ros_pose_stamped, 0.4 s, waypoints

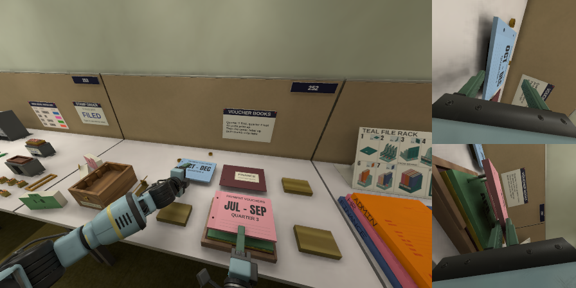R 453 -7 874, 100 0 -1, 1 0 100, 9. L 682 261 856, 93 -3 -37, 37 -1 93, 80. Base. Head 12 31. Camera 202 19 1335, 84 18 -52, 21 -98 0
right_pose: {position: {x: 0.4527, y: -0.0065, z: 0.8743}, orientation: {x: 0.503, y: 0.501, z: 0.498, w: 0.498}}
right_gripper: {position: 0.0089}
left_pose: {position: {x: 0.6817, y: 0.2606, z: 0.8560}, orientation: {x: 0.595, y: 0.576, z: 0.388, w: 0.404}}
left_gripper: {position: 0.0800}
base: {forward: 0.0000, left: 0.0000, turn_left: 0.000}
head: {pan: 0.210, tilt: 0.542}

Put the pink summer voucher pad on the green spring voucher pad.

right_pose: {position: {x: 0.4513, y: -0.0066, z: 0.8658}, orientation: {x: 0.503, y: 0.501, z: 0.498, w: 0.499}}
right_gripper: {position: 0.0014}
left_pose: {position: {x: 0.6814, y: 0.2608, z: 0.8564}, orientation: {x: 0.595, y: 0.576, z: 0.389, w: 0.404}}
head: {pan: 0.212, tilt: 0.539}
